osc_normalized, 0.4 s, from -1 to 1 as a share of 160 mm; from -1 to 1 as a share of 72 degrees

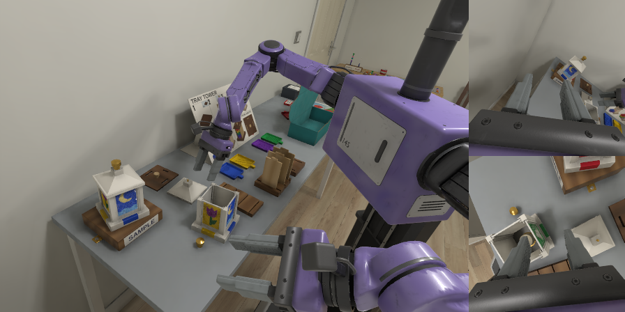R 494 -181 180, 31 21 -93, 56 -83 1, 55. L 513 282 365, 75 -52 -40, -42 -85 32, 46. Base. Camera 597 514 694, -22 -81 -53, -97 20 11

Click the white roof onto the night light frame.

[0.113, -0.317, -0.114, 0.033, -0.132, -0.387, -0.17, 0.095, -0.446, -0.435, 0.106, 0.203, 0.219, 0.02, 0.000, 0.000, 0.000]
